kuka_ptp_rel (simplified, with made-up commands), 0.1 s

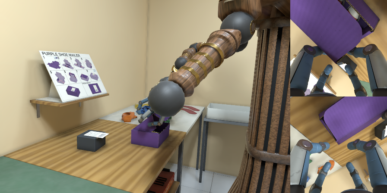R joints 54 89 -115 144 41 -71 84, 516 -140 219, 42 14 -90, 86 25 44, 77, tips 0 -49 179, 48 0 179, 0 48 179, -48 0 179. L joints 67 60 -128 143 1 -78 83, 516 105 166, 67 -20 -71, -73 -1 -68, 65, tips 0 44 179, 42 -1 179, 0 -41 179, -42 0 179. Torso joints 396. Base. Camera 80 1184 471, 37 -91 -16, -92 -38 3

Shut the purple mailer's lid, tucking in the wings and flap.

R: PTP_REL {A1 -3.46, A2 0.62, A3 0.34, A4 0.22, A5 1.19, A6 -2.37, A7 -0.72}
R: GRIP(88.0)
